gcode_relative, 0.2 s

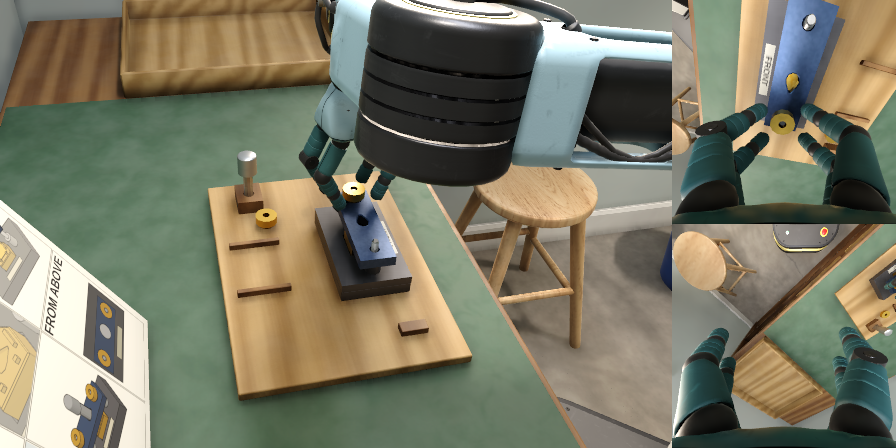R 499 -147 1115, 0 0 -100, 0 100 0, 112, tips 19 -66 131, 19 66 131, -19 66 131, -19 -66 131. L 444 170 885, 0 0 -100, 57 82 0, 34, tips 19 25 131, 19 -25 131, -19 -25 131, -19 24 131. Camera 179 743 1334, 34 -70 -63, -88 -47 4

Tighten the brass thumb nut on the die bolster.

T2 G91 G1 X6.5 Y3.0 Z0.4 A0.0 B0.1 C24.4 S34.0
